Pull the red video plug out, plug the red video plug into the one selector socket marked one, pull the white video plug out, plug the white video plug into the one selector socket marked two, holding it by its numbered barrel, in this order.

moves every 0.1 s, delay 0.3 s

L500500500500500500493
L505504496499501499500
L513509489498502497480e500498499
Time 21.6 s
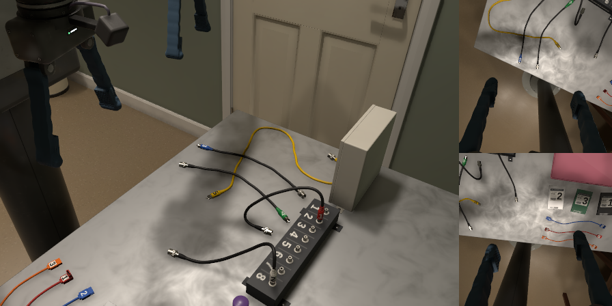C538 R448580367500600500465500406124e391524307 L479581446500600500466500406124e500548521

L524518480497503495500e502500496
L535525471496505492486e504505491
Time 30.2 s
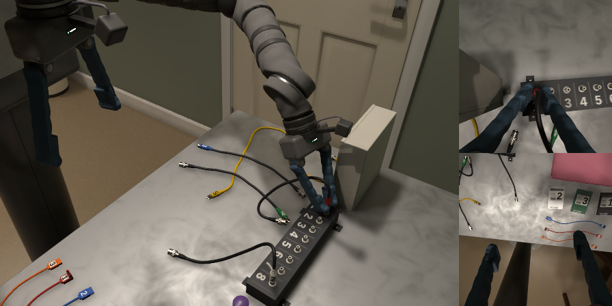C538 R448580367500600500465500406124e391524307 L549650399532586461423500436010e503576502

hold
hold
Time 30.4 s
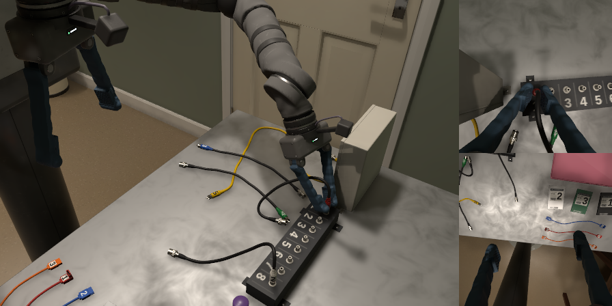C538 R448580367500600500465500406124e391524307 L549650399532587461423500436010e503575502

hold
L500498500500500500510
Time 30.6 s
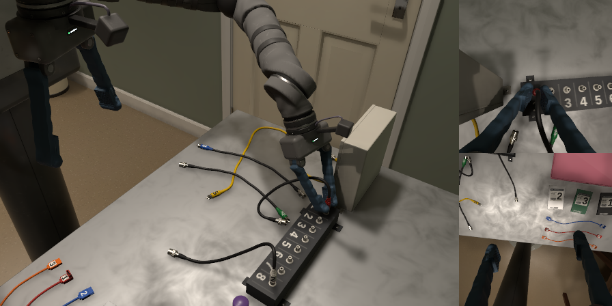C538 R448580367500600500465500406124e391524307 L549650399532586461423500436010e503575502

hold
hold
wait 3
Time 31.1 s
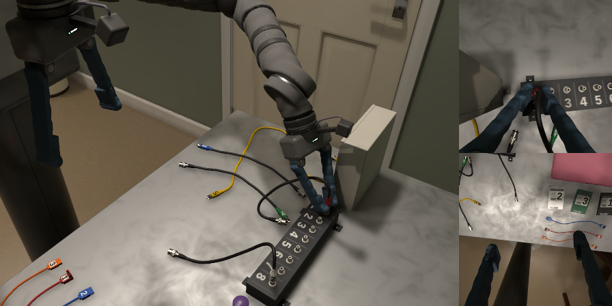C538 R448580367500600500465500406124e391524307 L549650399532586461423500436010e503575502

hold
hold
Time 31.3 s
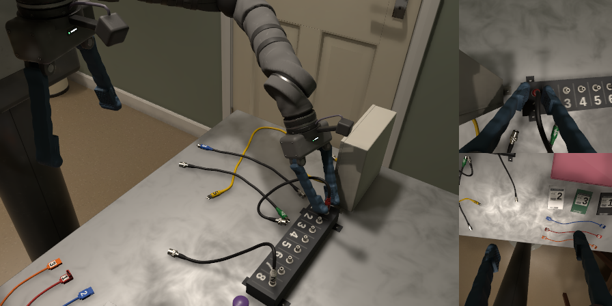C538 R448580367500600500465500406124e391524307 L549649399532586461423500436020e503575502

L497491503
L494479507500500500522
L489462510
L484452510500500500540
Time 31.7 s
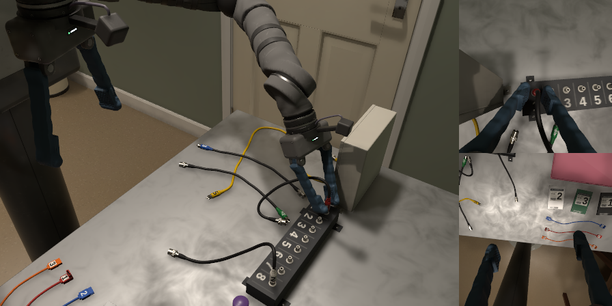C538 R448580367500600500465500406124e391524307 L549649399532586461423500436020e503575502

L475450499501501500540
L466454485501501500535
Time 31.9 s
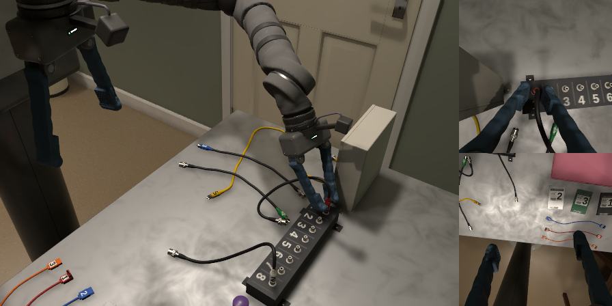C538 R448580367500600500465500406124e391524307 L548647399532586461423500436020e503574503

L460465468501502501500
L457478455500502501500
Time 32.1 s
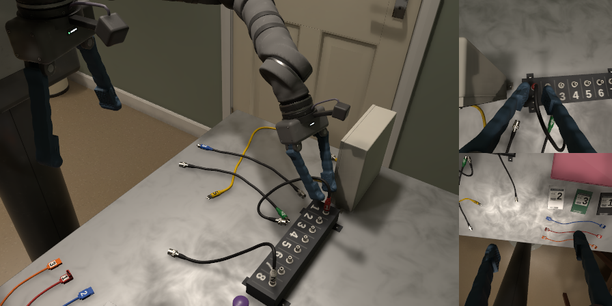C538 R448580367500600500465500406124e391524307 L546640401532586461423500436029e503570506

L456489447500503501500
L456497443
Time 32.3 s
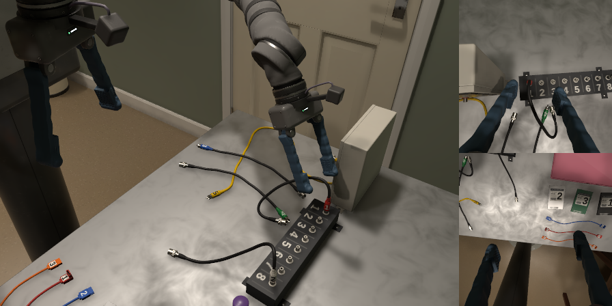C538 R448580367500600500465500406124e391524307 L541632400532586461423500436060e504566507

L458501441500502500500
L460504442500502500500
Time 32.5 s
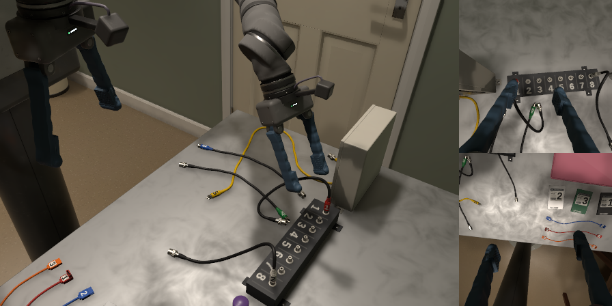C538 R448580367500600500465500406124e391524307 L535628394532586461422500437062e505564502

L464509445500502500500e496508445
L471514452500502500500e494512452
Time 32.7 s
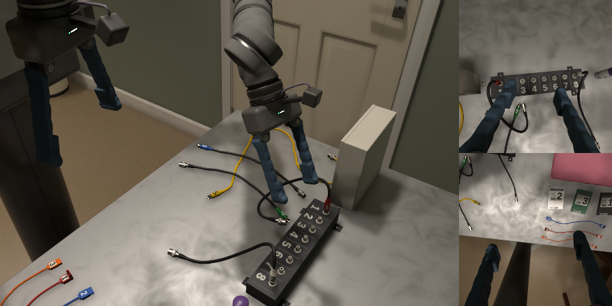C538 R448580367500600500465500406124e391524307 L527627385531587461421500438064e505563494

L482519464
L492521476
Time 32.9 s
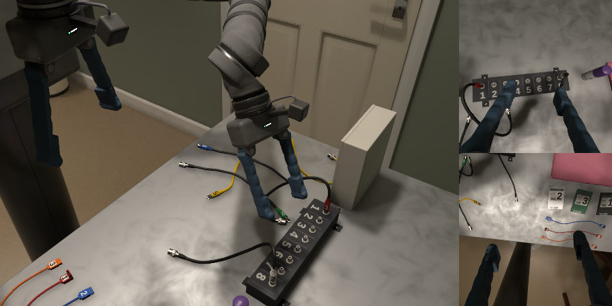C538 R448580367500600500465500406124e391524307 L521627376530587460421500439064e505563485

L498517487499501499500
hold
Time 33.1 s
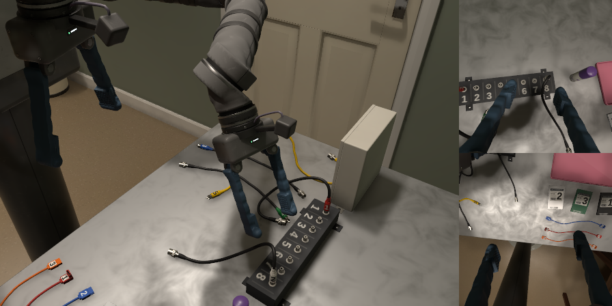C538 R448580367500600500465500406124e391524307 L516629368530587460420500440064e505565476

hold
hold
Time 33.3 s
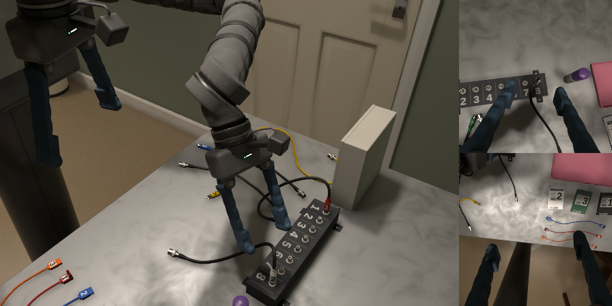C538 R448580367500600500465500406124e391524307 L514632363530587460420500440064e504567471

hold
L503510497500500501480
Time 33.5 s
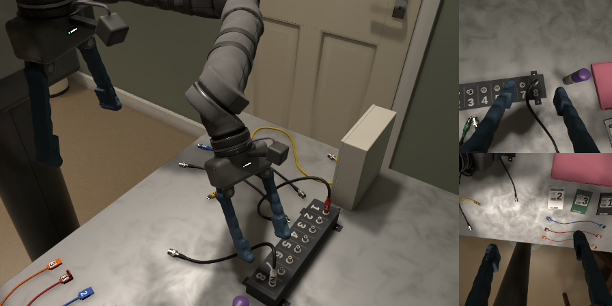C538 R448580367500600500465500406124e391524307 L514635361530587460420500440064e503568470

L505519494500500501464
L507529491e496512489
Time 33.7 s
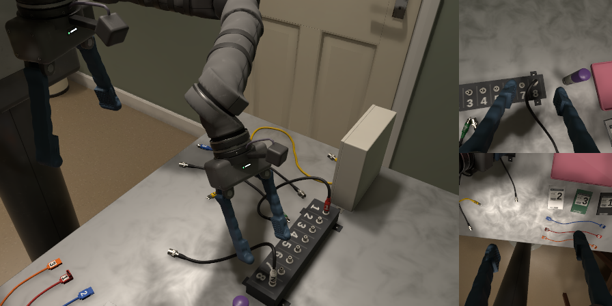C538 R448580367500600500465500406124e391524307 L513635361530586460420500440064e503569470

L508531490500500500460e495514488
L507529491
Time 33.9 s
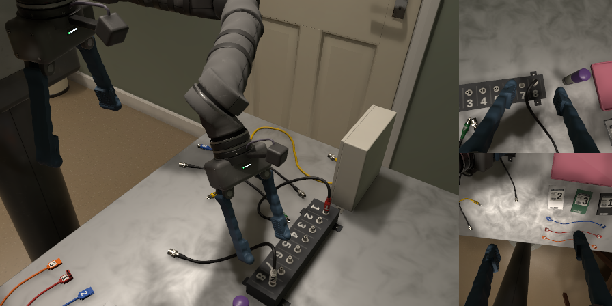C538 R448580367500600500465500406124e391524307 L514635361530586459420500441064e503569470

L506525493
L504517494
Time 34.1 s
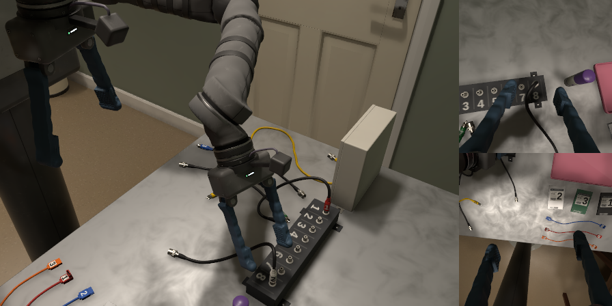C538 R448580367500600500465500406124e391524307 L515640360529587460420499440063e502571469

L503512496
hold
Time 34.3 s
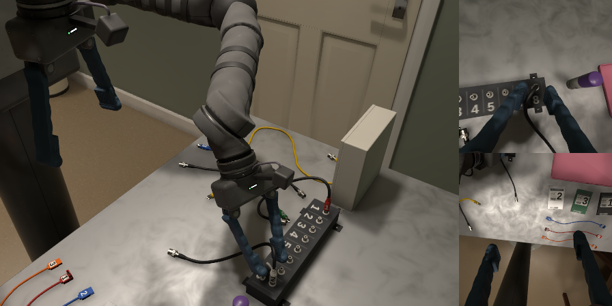C538 R448580367500600500465500406124e391524307 L516644358529587460420500440024e502573467

hold
hold
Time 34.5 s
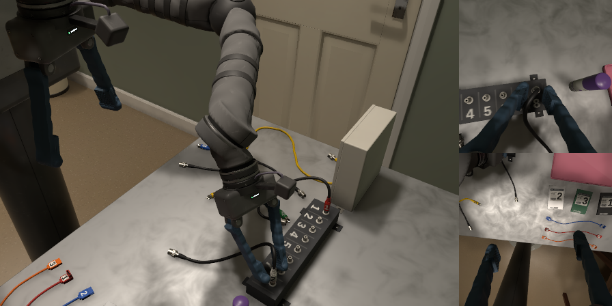C538 R448580367500600500465500406124e391524307 L517648357529587460420500441024e501575465

L500500500500500500476
hold
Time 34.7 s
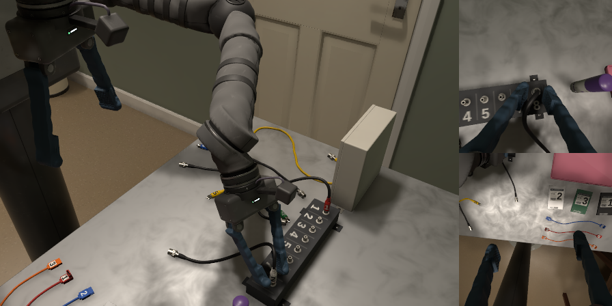C538 R448580367500600500465500406124e391524307 L517649357529587460420500440024e501576465

hold
hold
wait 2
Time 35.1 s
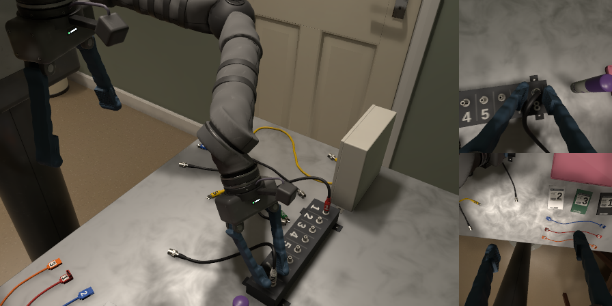C538 R448580367500600500465500406124e391524307 L517649357529587460420500441024e501576465

hold
hold
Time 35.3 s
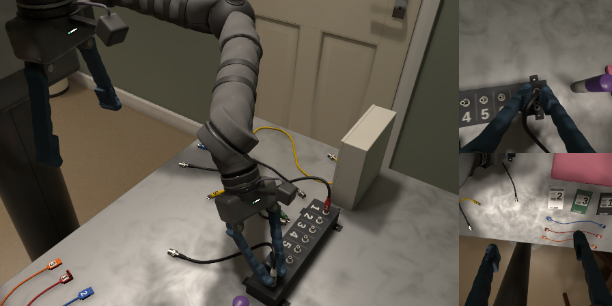C538 R448580367500600500465500406124e391524307 L517649357529587460420499441011e501576465

L500497500
L500495500
L500493500
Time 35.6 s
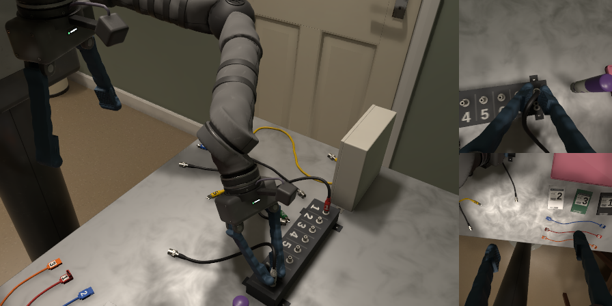C538 R448580367500600500465500406124e391524307 L517650357529587460420499441009e501576465

L500491500
L500488500
L500485500
L500483500
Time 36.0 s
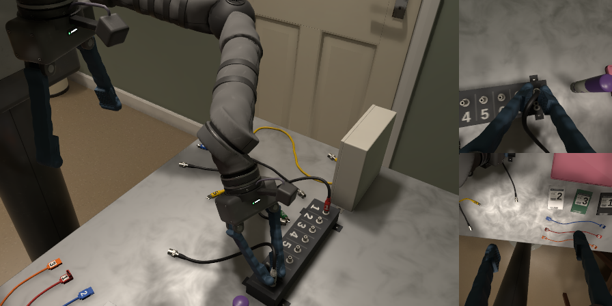C538 R448580367500600500465500406124e391524307 L517650357529587460420499440010e501576465

L500483500
L500492501
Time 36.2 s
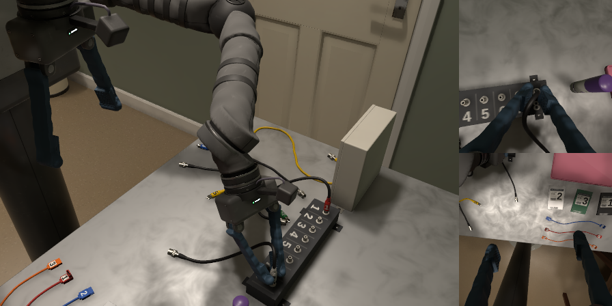C538 R448580367500600500465500406124e391524307 L517649357529587460420499440010e501576465

hold
hold
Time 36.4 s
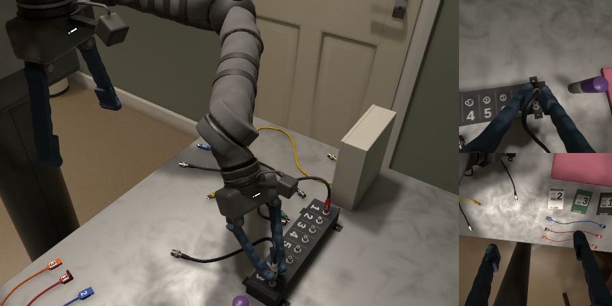C538 R448580367500600500465500406124e391524307 L517645357530586459420500440010e501574465

hold
hold
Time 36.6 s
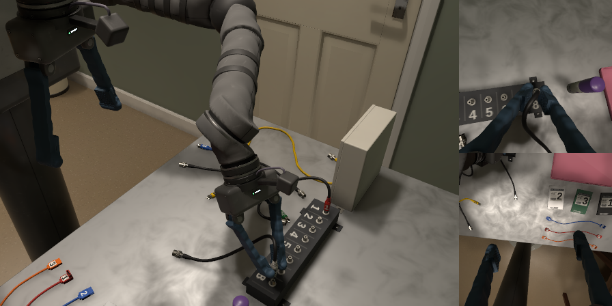C538 R448580367500600500465500406124e391524307 L517644357529587460420500440010e501573465

L505499506500496500500
L510498514500492500500
L517497524500486500500
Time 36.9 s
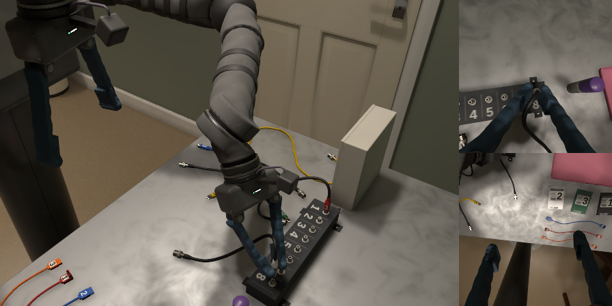C538 R448580367500600500465500406124e391524307 L517644357529587460420500440010e501573465

L522497531500482500500
L527498536501478500500
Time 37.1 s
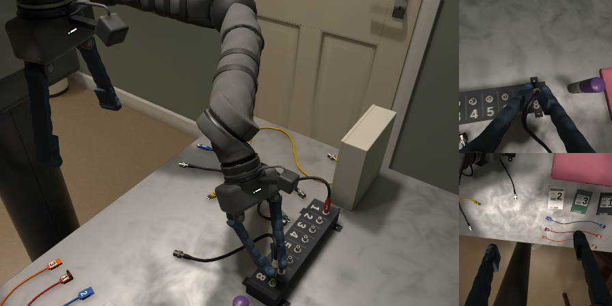C538 R448580367500600500465500406124e391524307 L518644357530587460421500439010e501573465

L530499540501476500500
L531499541501475500500e503498517
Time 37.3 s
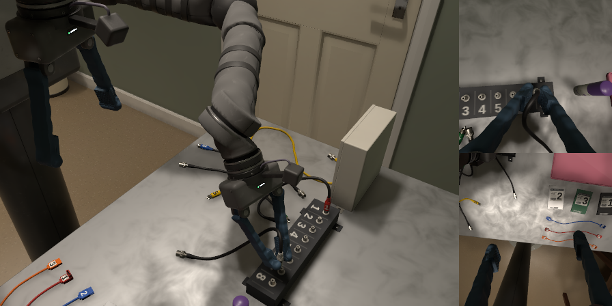C538 R448580367500600500465500406124e391524307 L521643361533587462426499433010e502572467

L531499542501475500500
L531500542500475500500
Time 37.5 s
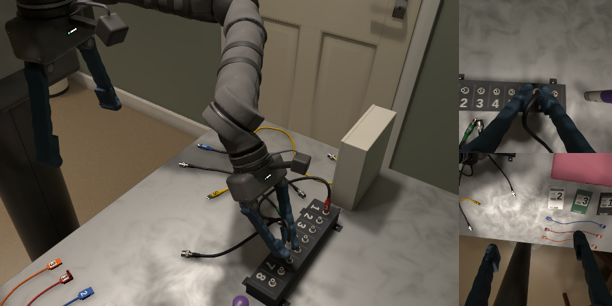C538 R448580367500600500465500406124e391524307 L525643367537587467434499425010e503571470

L530501542500475500500e503488513
L528501539500478499500e503487512
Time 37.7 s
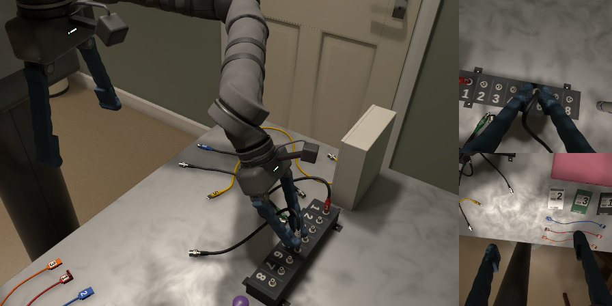C538 R448580367500600500465500406124e391524307 L530643374541587472445500417010e503570473

L526502535501483499500
L519505527501489500500
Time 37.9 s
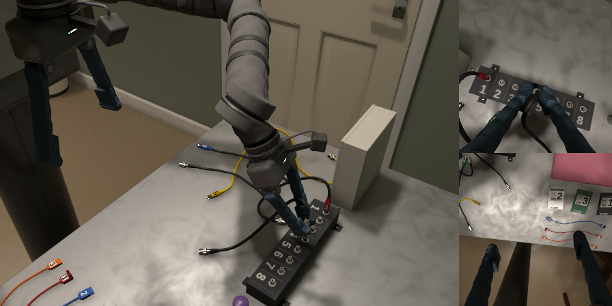C538 R448580367500600500465500406124e391524307 L534643379544587477454500411010e504570476

L514507519
L508507511
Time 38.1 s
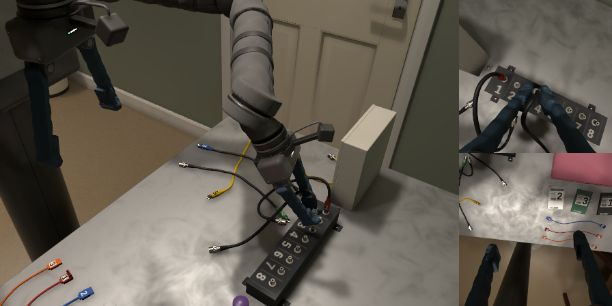C538 R448580367500600500465500406124e391524307 L540643386547587484468499405010e504568478

hold
hold
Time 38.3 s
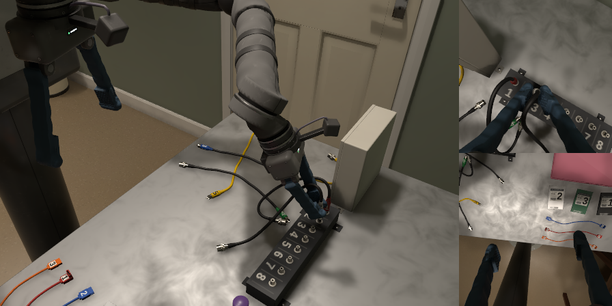C538 R448580367500600500465500406124e391524307 L543644391548587487474500403010e505567480

L500500500
hold
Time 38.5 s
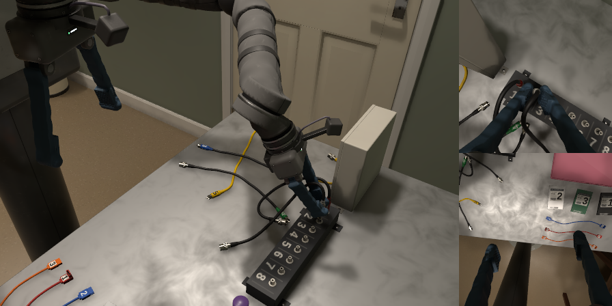C538 R448580367500600500465500406124e391524307 L544645392548587488475500403010e505568481

hold
L500503500
L500506500
L499510500
L499511501500498500500
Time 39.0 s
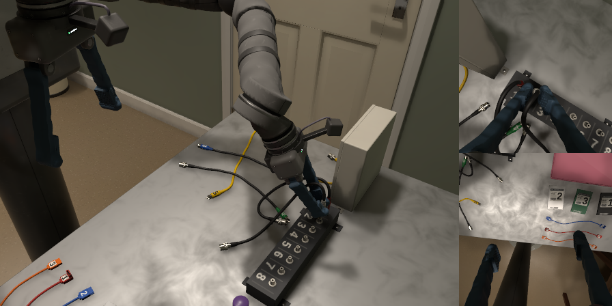C538 R448580367500600500465500406124e391524307 L544645393548587488475500403010e505568481

L499511501500495500500
L499510501500492500500e499500490
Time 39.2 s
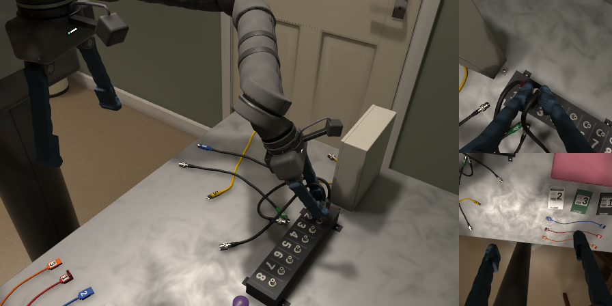C538 R448580367500600500465500406124e391524307 L544646393548587488475500403010e505568481

L499511501501491501500e499498487
L499511501501490501500e499497485
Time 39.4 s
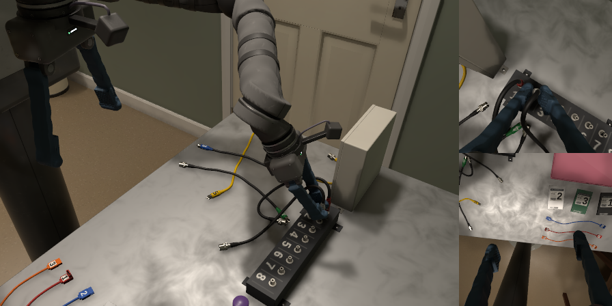C538 R448580367500600500465500406124e391524307 L544647393548587488475500403010e505569481

L499512502500491502500e498500487
L499513501500491501500
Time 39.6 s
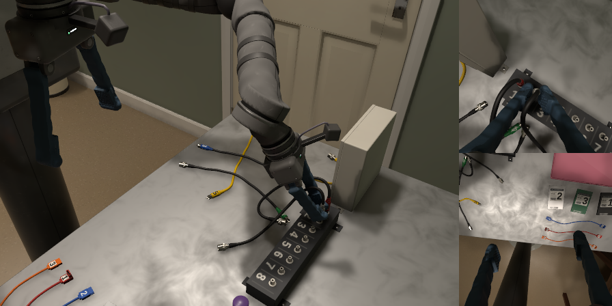C538 R448580367500600500465500406124e391524307 L544648393549586490479500402010e505569479

hold
hold
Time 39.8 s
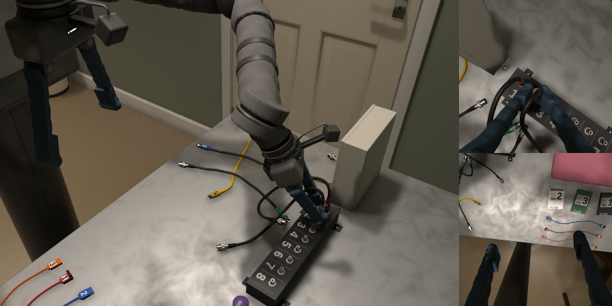C538 R448580367500600500465500406124e391524307 L544649393550586492484500401010e504568477

hold
hold
